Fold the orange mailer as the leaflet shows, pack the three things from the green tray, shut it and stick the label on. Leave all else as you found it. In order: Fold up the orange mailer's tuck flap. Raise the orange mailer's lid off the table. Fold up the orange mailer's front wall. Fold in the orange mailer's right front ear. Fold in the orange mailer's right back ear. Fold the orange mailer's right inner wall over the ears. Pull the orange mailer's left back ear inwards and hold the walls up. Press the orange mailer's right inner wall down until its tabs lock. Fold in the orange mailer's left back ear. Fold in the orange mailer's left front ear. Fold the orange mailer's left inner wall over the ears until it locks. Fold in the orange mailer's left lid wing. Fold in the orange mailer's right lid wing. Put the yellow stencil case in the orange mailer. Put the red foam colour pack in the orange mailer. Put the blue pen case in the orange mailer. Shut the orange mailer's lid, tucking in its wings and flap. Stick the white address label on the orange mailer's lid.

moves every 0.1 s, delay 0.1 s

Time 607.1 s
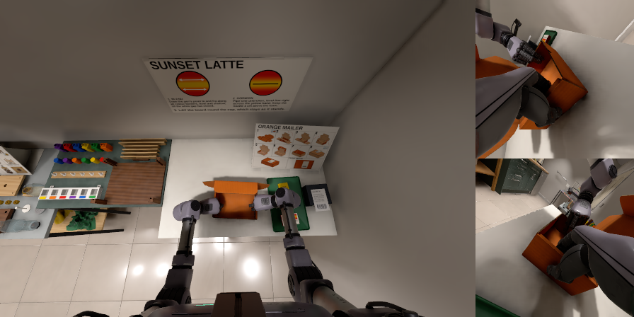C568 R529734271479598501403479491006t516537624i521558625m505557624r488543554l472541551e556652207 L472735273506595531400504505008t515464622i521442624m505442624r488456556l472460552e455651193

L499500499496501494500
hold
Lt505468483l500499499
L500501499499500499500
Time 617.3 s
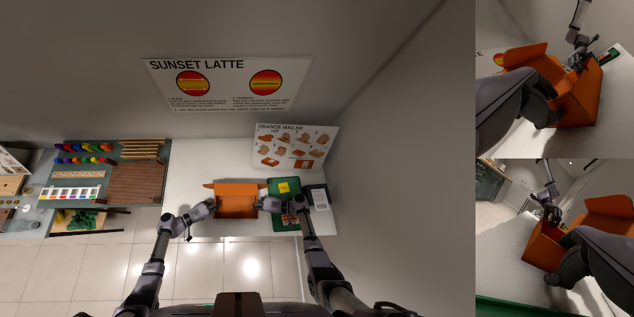C569 R533734270453588508413452513037t515521624i523573625m505573625r489540566l473538560e571651206 L472729268553577535433563462017t513470623i522441624m505435625r488456555l472460551e432649190

hold
Li500499500
R509502498t500498500i499487498m500486494 L491501500t501504501i501493501m500524484r500502504l500502504
R507502499 L492501500t502509501i501489501m500519486r500503506l501503505
R505502499 L492500500t503515501i501486501m500513488r500501506l501502506
R504501499i499488498m500487494 L493499500t502511501m500511490r500501506l500501505
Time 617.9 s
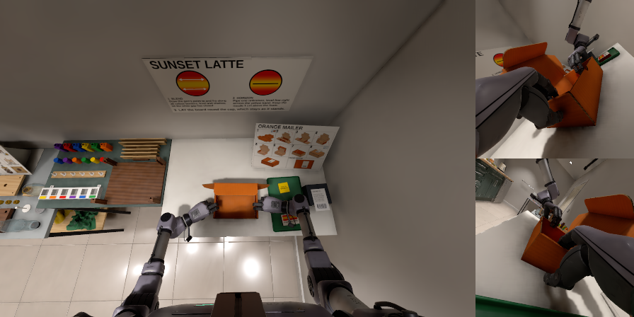C569 R533734270453588508413452513038t515520624i523573625m505572625r489540566l473538560e571651206 L472729268553577535432563462024t514473624i522434625m505435625r488458559l473462554e432649190

R504501498i499490498m500488495 Lt500505500m500510491r500501505
Ri499492498m500489495 Li500498500m500510493l500500502
Ri499493499m500490496 Lm500510494
Ri499494499 Lm500510495
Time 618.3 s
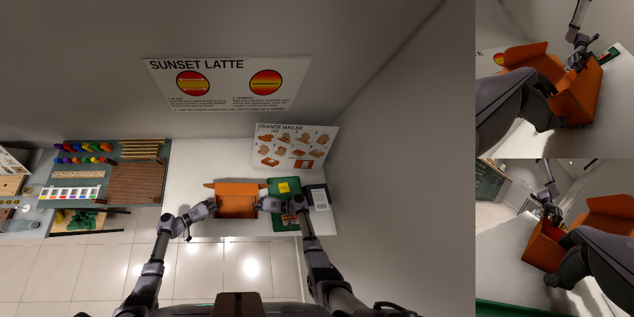C569 R532734270453588508413452513036t515519624i522569625m505571624r489540566l473538560e570651206 L472729268552578535432563461041t515483624i523424625m505430623r489460565l473463559e432649189

R505501499i500495499m500491496 Lm500509495
Ri500496499 Lm500509496
Ri500497500m500492497 Lm500509497
Ri500497500m500492497 Lm500508497
Ri500498500m500493497 Lm500508497
L498500500m500508497
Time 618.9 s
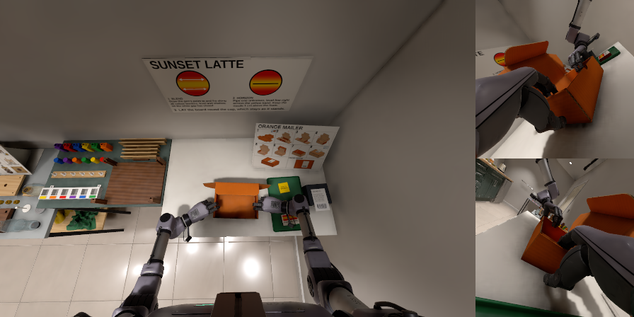C569 R532734270452588508413452513038t515519624i523571625m505572624r489540566l473538560e571651206 L471729268552578536432563461043t515483624i523424625m505427624r489460566l473462559e432649189

Ri500498500m500494498 L500500500m500508498
Ri500498500 L502500500m500507498
Ri500499500m500494498 L503500500m500506499
Rm500495498 Lm500504499
